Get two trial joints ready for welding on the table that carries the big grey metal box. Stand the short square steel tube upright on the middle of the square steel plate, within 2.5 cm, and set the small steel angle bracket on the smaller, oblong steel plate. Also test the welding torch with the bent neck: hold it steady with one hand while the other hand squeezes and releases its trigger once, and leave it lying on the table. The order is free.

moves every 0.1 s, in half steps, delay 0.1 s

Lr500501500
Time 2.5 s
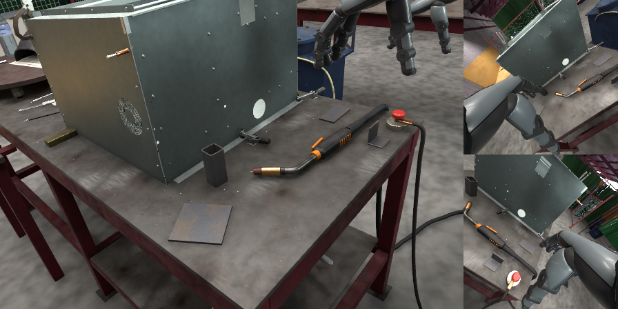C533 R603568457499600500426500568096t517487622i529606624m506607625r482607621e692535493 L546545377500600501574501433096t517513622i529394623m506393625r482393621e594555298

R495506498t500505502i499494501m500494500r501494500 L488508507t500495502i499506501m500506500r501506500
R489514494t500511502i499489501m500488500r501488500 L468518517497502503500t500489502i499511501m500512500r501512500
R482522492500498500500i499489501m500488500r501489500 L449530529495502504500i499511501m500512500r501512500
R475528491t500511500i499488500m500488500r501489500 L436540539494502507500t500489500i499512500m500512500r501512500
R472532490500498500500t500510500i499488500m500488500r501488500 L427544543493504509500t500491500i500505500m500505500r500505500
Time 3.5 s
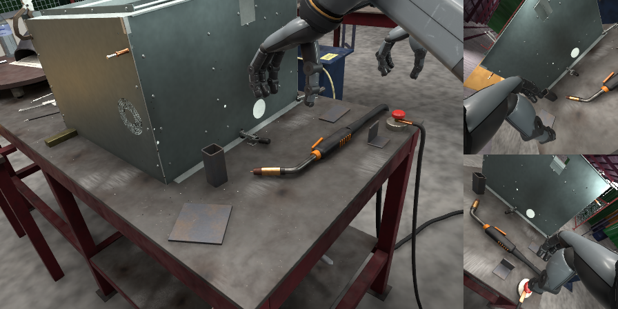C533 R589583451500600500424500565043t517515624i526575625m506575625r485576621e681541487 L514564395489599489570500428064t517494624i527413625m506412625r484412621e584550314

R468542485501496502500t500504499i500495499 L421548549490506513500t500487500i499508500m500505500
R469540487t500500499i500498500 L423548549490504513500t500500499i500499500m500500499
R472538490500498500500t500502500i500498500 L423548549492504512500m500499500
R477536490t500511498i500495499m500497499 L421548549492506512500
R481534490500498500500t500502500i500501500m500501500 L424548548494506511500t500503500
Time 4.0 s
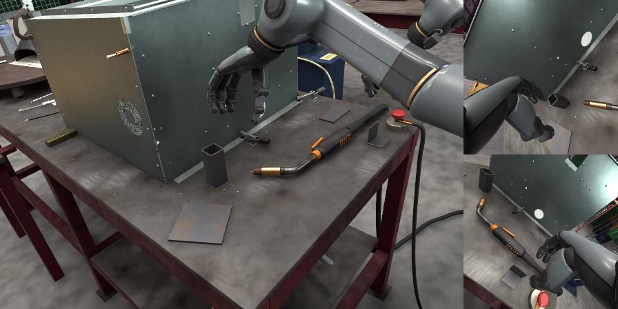C533 R582593448500600500423500563035t517520623i526571625m506572625r485573621e676544483 L494576406480596481567499426062t517492623i527413625m506413624r484412621e578555332

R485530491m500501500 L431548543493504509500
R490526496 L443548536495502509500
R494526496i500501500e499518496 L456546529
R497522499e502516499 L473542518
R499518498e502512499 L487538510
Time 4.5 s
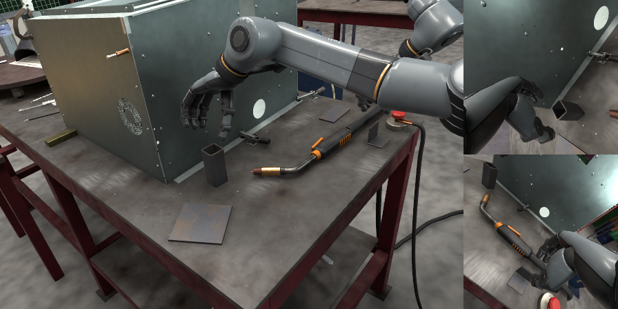C533 R578602447500600500422500563035t517521623i526572625m506573624r485573621e673549480 L478590416475594477565499424065t517494623i527413625m506413625r484412621e578554358

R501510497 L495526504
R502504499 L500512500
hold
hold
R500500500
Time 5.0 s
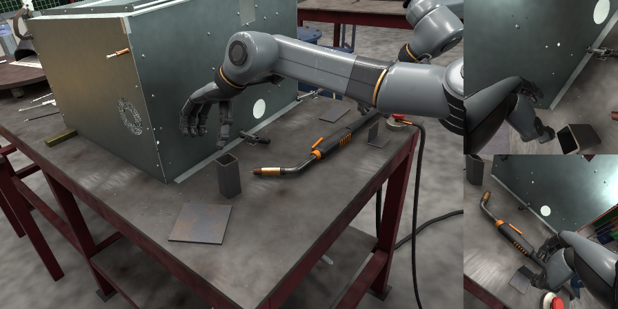C533 R578603446500600500422500563035t517521623i526572625m506573624r485573621e673550480 L477594417474594478565500424065t517494623i527413625m506413625r484412621e578555359

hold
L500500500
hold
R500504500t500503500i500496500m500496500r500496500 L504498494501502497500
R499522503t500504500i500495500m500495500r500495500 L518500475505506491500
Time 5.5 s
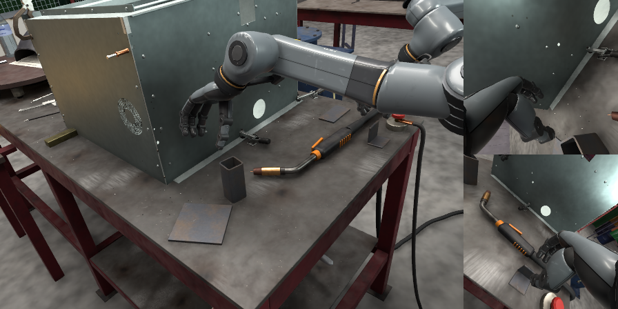C533 R578603446500600500422500563033t517522623i526572625m506572624r485572621e673550479 L478593416475594478565500424065t517494623i527413625m506413625r484412621e578556359

R500540504m500495500r500495500 L530500456510510487500
R501544502t500503500i500495500m500495500r500494500 L535500447513512484500
R501542502t500503500i500495500m500495500r500494500 L535498449513510484500
R501536502t500503500i500495500m500495500r501494500 L531498459508508488500
R501526502t500503500i500495500m500495500r501494500 L523500471505504491500
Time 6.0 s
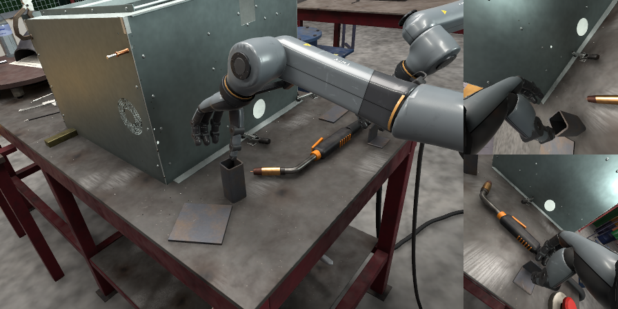C533 R578614447501600500422500563020t517527623i525563625m506563625r486563621e673555479 L486593404484598489558500418065t517494623i527413625m506413625r484412621e578560339

R500514500t500503500i500495500m500495500r501494500 L512500487
Rt500504500i500495500m500495500r501494500
Rt500504500i500495500m500495500r501494500
Rt500504500i500495500m500495500r500494500
Rt500504500i499495500m500495500 L502500499
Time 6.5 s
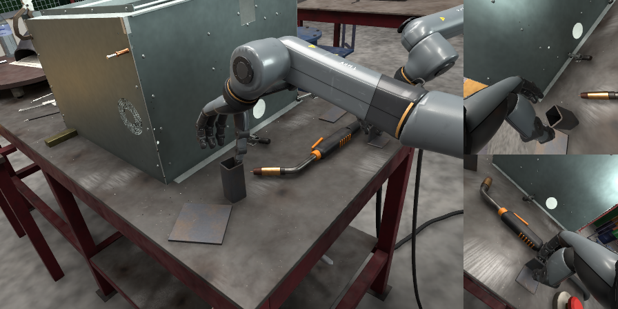C533 R578616447500600500422500563007t517532623i524556625m506556625r487553622e673555478 L488593403486599490557500418065t517494623i527413625m506413625r484412621e579560337

Rt500504500i500495500m500495500
Rt500504501i500499500m500497500
Rt500502499i500497499m500499499r500497499
Rt501512496i499492497m500497498r500496499
Rt502521491i499487494m500494496r500497500
